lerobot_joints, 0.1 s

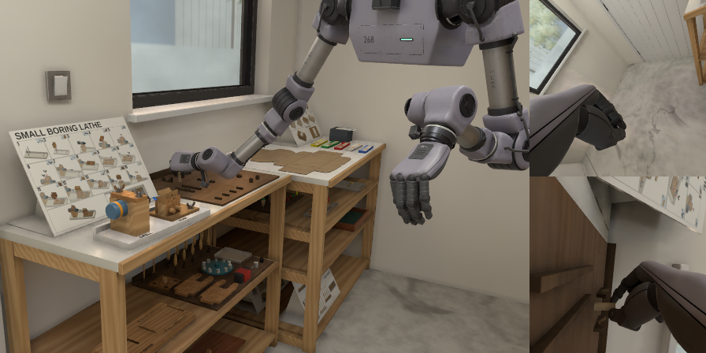R joints 0 31 35 -74 -44 79, 305 -735 52, -33 -80 -49, 85 -48 21, 0, tips 14 35 124, 21 55 125, 5 44 65, -12 41 58, -27 39 53. L joints -20 10 135 0 -80 0, 345 321 213, -3 16 -99, -100 5 4, 0, tips 14 -41 123, 21 -51 125, 5 -50 125, -11 -51 122, -29 -52 109. Torso joints 787. Base. Camera 1065 841 493, -57 -78 -25, -81 58 4
{"right_j1.pos": 0.3, "right_j2.pos": 30.6, "right_j3.pos": 34.7, "right_j4.pos": -73.6, "right_j5.pos": -43.8, "right_j6.pos": 79.1, "right_grip.pos": 0, "right_thumb_x.pos": 14.3, "right_thumb_y.pos": 34.7, "right_thumb_z.pos": 123.9, "right_index_x.pos": 21.2, "right_index_y.pos": 55.4, "right_index_z.pos": 125.4, "right_middle_x.pos": 5.0, "right_middle_y.pos": 43.7, "right_middle_z.pos": 64.9, "right_ring_x.pos": -11.6, "right_ring_y.pos": 41.1, "right_ring_z.pos": 57.6, "right_little_x.pos": -27.4, "right_little_y.pos": 38.7, "right_little_z.pos": 52.8, "left_j1.pos": -20.0, "left_j2.pos": 10.1, "left_j3.pos": 135.2, "left_j4.pos": 0.1, "left_j5.pos": -80.3, "left_j6.pos": 0.2, "left_grip.pos": 0, "left_thumb_x.pos": 14.3, "left_thumb_y.pos": -41.0, "left_thumb_z.pos": 123.4, "left_index_x.pos": 20.7, "left_index_y.pos": -51.0, "left_index_z.pos": 125.0, "left_middle_x.pos": 5.0, "left_middle_y.pos": -50.2, "left_middle_z.pos": 125.4, "left_ring_x.pos": -11.1, "left_ring_y.pos": -50.8, "left_ring_z.pos": 121.8, "left_little_x.pos": -29.1, "left_little_y.pos": -52.0, "left_little_z.pos": 109.4, "t1.pos": 786.8, "forward.pos": 0.0, "left.pos": 0.0, "turn_left.pos": 0.0}

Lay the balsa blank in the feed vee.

{"right_j1.pos": -3.0, "right_j2.pos": 30.8, "right_j3.pos": 42.7, "right_j4.pos": -66.8, "right_j5.pos": -46.0, "right_j6.pos": 74.3, "right_grip.pos": 1, "right_thumb_x.pos": 16.8, "right_thumb_y.pos": 43.6, "right_thumb_z.pos": 121.6, "right_index_x.pos": 20.2, "right_index_y.pos": 47.0, "right_index_z.pos": 121.4, "right_middle_x.pos": 5.0, "right_middle_y.pos": 44.6, "right_middle_z.pos": 63.5, "right_ring_x.pos": -11.6, "right_ring_y.pos": 42.0, "right_ring_z.pos": 55.9, "right_little_x.pos": -27.3, "right_little_y.pos": 39.2, "right_little_z.pos": 51.7, "left_j1.pos": -20.0, "left_j2.pos": 10.1, "left_j3.pos": 135.2, "left_j4.pos": 0.1, "left_j5.pos": -80.3, "left_j6.pos": 0.2, "left_grip.pos": 0, "left_thumb_x.pos": 15.1, "left_thumb_y.pos": -43.2, "left_thumb_z.pos": 122.8, "left_index_x.pos": 20.7, "left_index_y.pos": -48.4, "left_index_z.pos": 124.3, "left_middle_x.pos": 5.0, "left_middle_y.pos": -49.4, "left_middle_z.pos": 125.0, "left_ring_x.pos": -11.4, "left_ring_y.pos": -50.7, "left_ring_z.pos": 121.8, "left_little_x.pos": -29.1, "left_little_y.pos": -51.9, "left_little_z.pos": 109.4, "t1.pos": 786.8, "forward.pos": 0.1, "left.pos": 0.1, "turn_left.pos": 0.0}
